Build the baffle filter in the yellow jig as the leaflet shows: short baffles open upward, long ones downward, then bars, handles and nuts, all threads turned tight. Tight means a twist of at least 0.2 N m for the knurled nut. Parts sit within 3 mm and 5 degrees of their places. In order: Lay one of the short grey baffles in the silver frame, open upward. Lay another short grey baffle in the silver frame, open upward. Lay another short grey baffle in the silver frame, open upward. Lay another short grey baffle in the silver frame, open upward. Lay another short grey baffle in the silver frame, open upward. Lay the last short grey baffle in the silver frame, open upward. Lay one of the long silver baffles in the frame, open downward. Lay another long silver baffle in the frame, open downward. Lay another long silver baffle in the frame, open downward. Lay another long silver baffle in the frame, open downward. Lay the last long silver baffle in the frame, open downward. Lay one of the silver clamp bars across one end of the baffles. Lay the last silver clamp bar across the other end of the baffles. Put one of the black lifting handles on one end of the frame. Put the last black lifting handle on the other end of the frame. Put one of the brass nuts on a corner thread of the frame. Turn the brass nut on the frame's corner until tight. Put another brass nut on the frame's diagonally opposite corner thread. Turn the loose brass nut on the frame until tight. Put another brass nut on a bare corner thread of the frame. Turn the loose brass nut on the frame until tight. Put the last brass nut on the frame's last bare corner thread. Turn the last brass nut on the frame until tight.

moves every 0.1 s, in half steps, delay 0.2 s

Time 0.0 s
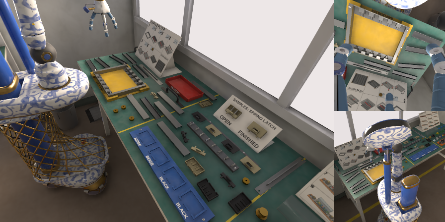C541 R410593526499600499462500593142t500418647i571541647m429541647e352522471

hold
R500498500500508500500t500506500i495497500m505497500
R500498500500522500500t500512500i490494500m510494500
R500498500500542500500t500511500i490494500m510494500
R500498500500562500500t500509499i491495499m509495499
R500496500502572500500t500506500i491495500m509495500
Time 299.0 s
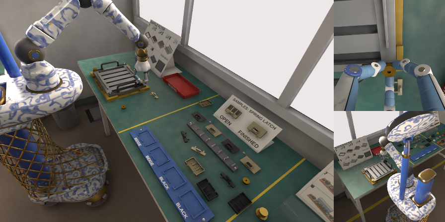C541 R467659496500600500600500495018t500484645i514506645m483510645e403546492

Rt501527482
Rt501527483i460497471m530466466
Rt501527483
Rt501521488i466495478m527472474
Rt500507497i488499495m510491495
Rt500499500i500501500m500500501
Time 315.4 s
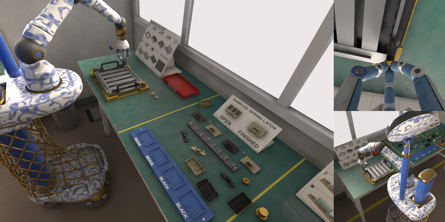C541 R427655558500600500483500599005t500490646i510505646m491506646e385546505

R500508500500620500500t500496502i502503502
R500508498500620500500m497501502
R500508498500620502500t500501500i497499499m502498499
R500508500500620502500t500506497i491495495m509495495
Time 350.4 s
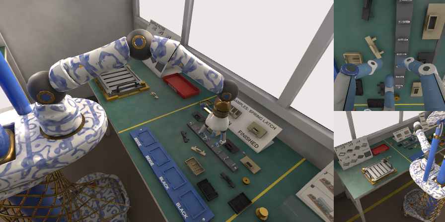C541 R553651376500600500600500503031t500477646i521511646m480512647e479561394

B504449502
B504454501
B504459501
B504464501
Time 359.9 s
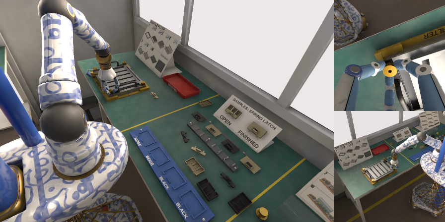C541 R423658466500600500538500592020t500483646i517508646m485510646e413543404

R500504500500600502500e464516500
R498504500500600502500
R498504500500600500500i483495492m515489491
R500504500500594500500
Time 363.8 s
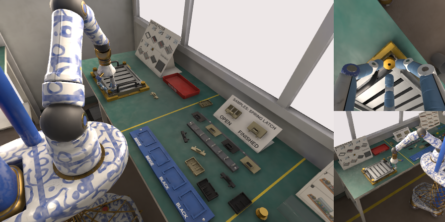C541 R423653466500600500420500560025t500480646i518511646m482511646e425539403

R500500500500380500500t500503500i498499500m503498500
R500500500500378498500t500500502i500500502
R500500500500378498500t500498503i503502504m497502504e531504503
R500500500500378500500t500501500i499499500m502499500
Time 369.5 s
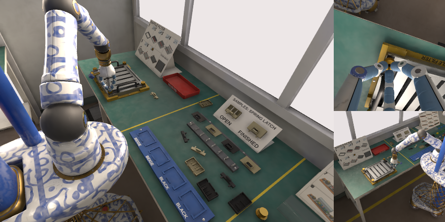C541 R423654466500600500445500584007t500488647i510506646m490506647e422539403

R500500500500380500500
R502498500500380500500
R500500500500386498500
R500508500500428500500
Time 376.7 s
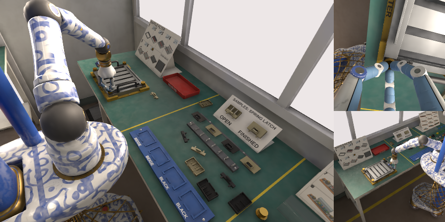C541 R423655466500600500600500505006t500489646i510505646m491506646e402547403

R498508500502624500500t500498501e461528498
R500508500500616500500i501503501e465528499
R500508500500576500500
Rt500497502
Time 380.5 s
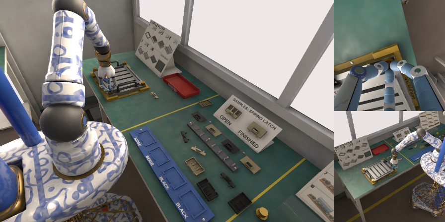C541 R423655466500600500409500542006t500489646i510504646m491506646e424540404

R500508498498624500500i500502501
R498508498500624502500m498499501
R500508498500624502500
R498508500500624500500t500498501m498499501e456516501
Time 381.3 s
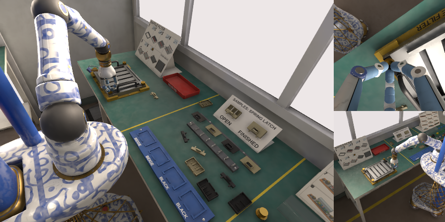C541 R423655466500600500568500573006t500489646i509506646m491506646e406544403

R498508500502626500500
R498510500500624500500t500498501m497499501
R498508500500624500500
R498510500500624500500i502501501m496499501
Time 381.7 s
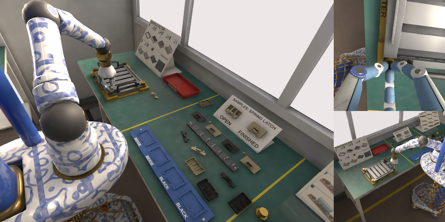C541 R423655466500600500600500504006t500489646i509506646m491506646e400547403

R498510500500616500500e461530498
R498508500500576500500
hold
Rt500498502
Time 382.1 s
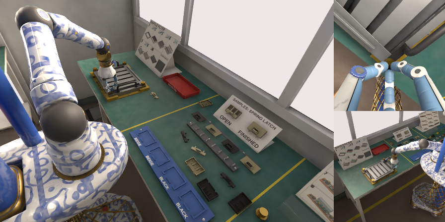C541 R423655466500600500568500427006t500489646i509506646m490505646e394552403

Ri502501502
Rt500497502
R500502500i503500501
R500496500500494500500m498501501
R500494500500454500500
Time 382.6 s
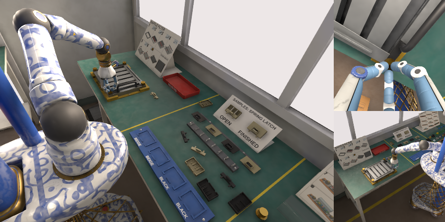C541 R423655466500600500559500419006t500489647i509506647m489505646e393553402

R500496500500408500500t500498500i501500500m501501500
R500496500500384498500t500501499i499500500m502501500
R500498502500380498500i498500499m503500499e528480500
R500498500500380500500t500502499
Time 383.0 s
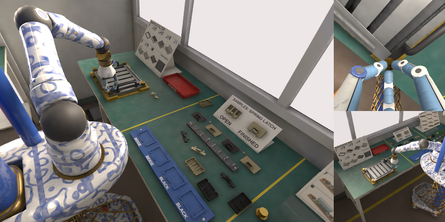C541 R423654466500600500588500452011t500486648i512506647m488506647e397549402

R500500500500378500500
R502498500500378500500
R500498500500380500500e533484503
R500500500500380500500
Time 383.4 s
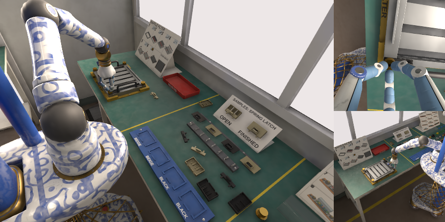C541 R423654466500600500593500538007t500488647i510506647m490506646e405544402

R500500500500378498500
R502500500500378498500
R500498500498380500500
R500498500498380500500e533494503
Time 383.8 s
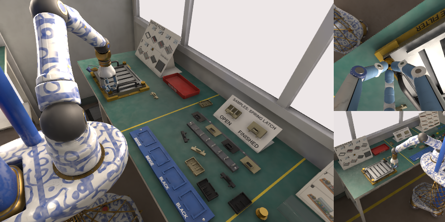C541 R423654466500600500540500592007t500488647i510506647m490506646e410542403

R500500500500380500500
R500500500500380498500
R500500500500380498500
R500500500500378500500
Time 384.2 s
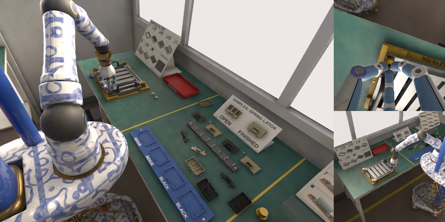C541 R423654466500600500454500589007t500488647i510506647m490506646e417540403

R500500500500378500500
R500500500500380500500e533500501
R500500500500388500500
R500508498500428500500
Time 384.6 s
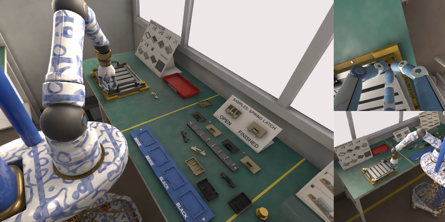C541 R423654466500600500401500510007t500488647i510506647m490506646e428540404

R502514500500480500500
R500512500500544500500
R498508500500594500500i500499500
R500508498500620500500
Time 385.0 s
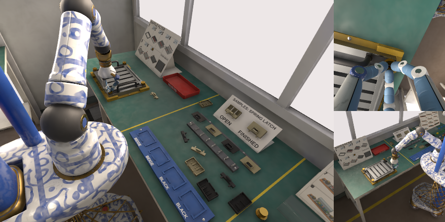C541 R423655466500600500404500473007t500489646i510506646m491506646e429540404

R500508498500624502500
R500508498500624502500i499500501e458506501
R500508498498624502500e454510501
R498508500498626502500t500499501
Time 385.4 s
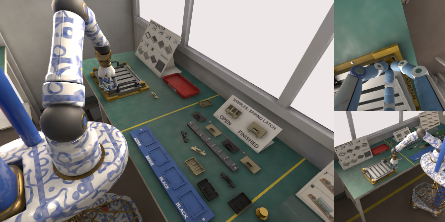C541 R423655466500600501409500542007t500489646i510506646m491505646e424540404

R500508500500626500500
R500508500500624500500
R500510500500624500500t500498501i500502501
R500510500500624500500
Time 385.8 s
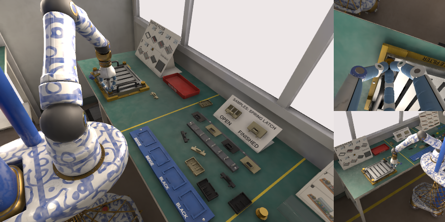C541 R423655466500600500487500599005t500489646i509505646m490505646e414542404

R500510500500624500500i501502501e456518501
R500510500500624500500e455520499
R500510500500624500500t500497501e457522499
R500510500500624500500i501503501e459524498
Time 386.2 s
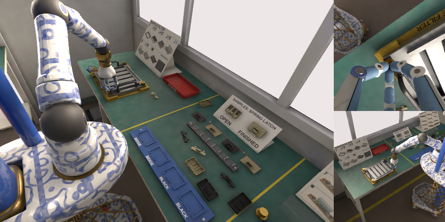C541 R423655466500600500559500580005t500490646i509505646m491505646e408544403

R500510500500624500500t500497502m499501501e462524500
R500508498500626500500e462524500
R500508500500624500500t500497502e462528500
R500510500500624500500i501504502
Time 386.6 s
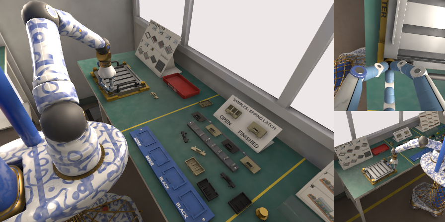C541 R423655466500600500600500505005t500489646i510505646m491505646e400548403

R500510500500616500500t500496502
R500510500500576500500
Rm498501502
R500510500500508498500t500496502
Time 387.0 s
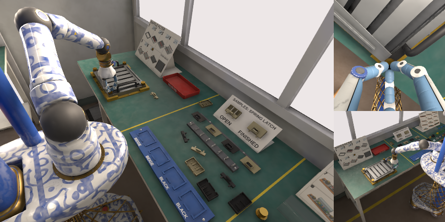C541 R423655466499600500563500422005t500489646i509505646m491505646e393553403

hold
R500510500m497501501
R500508500t500495501i502504501
R500502500i502505501
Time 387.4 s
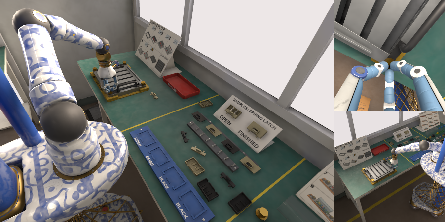C541 R423655466500600500558500419005t500489647i509505647m491505647e392553402

R500494500500494500500t500495502
R500492500500452500500t500497502m497502502
R500494500500408500500t500502499i501500500m499501500e522482501
R500498500500384500500t500504498i499497499m501500499
R500500500500380498500m502499499
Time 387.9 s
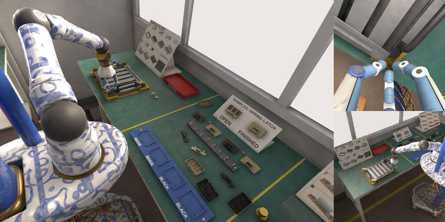C541 R423655466500600500569500428013t500484648i511509647m489506647e393551402

R500498500500378498500
R502498500500378500500t500501500e533482503
R502498502500380500500i500499500
R500500500498380500500
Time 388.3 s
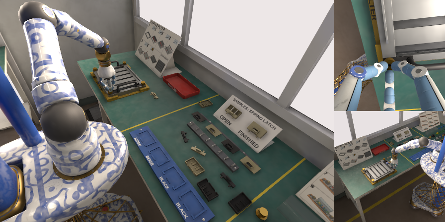C541 R423654466501600500599499516008t500488646i510507647m490506647e402546402

R500500500498378500500
R500500500500378500500
R500498500500380500500
R500498500500380498500e531490501
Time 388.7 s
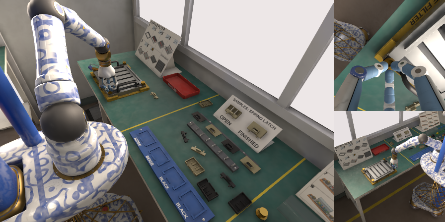C541 R423654466500600500550500587007t500489646i510506647m490506647e410542403

R500500500500380498500
R500500500500380500500
R500500500500380500500
R500498500500378500500e533496503
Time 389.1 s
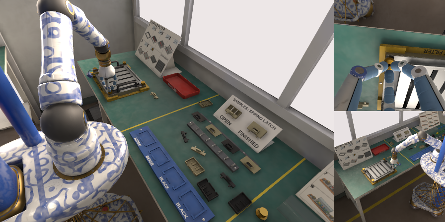C541 R423654466501600500475500597007t500489646i510506647m490506647e415541403

R500500500500378498500
R500500500500380498500
R502500500500380498500
R500500500500388500500
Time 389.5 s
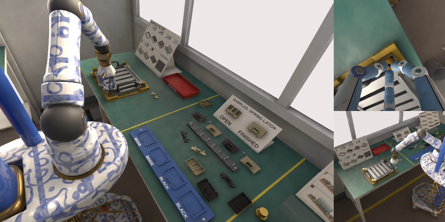C541 R423654466500600500405500532007t500489646i510506647m490506647e425540404

R500508498500428500500
R500514498500480500500
R500512498500544500500
R500508500498594500500e464504502
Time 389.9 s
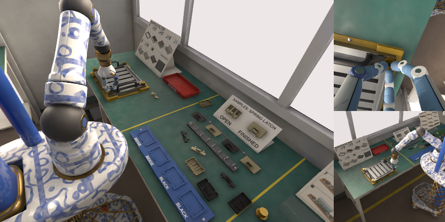C541 R423655466500600500405500468007t500489646i510506646m490506647e430540404

R500508500498620502500e456506501
R500508500500624502500
R500508498500624500500
R500508498500624500500i499501501
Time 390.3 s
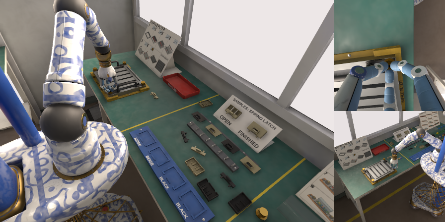C541 R423655466500600500405500532006t500489646i510505646m491506646e423540404

R500508500500626502500t500499501m499500501
R500508500500624502500
R500508500500624500500e456514501
R500508500500624500500e454516501
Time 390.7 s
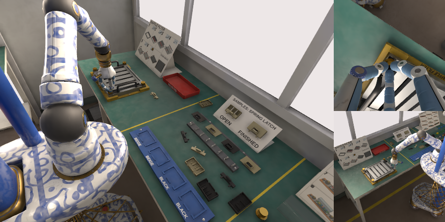C541 R423655466500600500465500594006t500489646i510505647m491506647e416541404

R500510500500624500500i499502500m498500500e456518501
R500510500500624502500e460520500
R500510500500626502500
R500508500500626500500t500498501i500502501
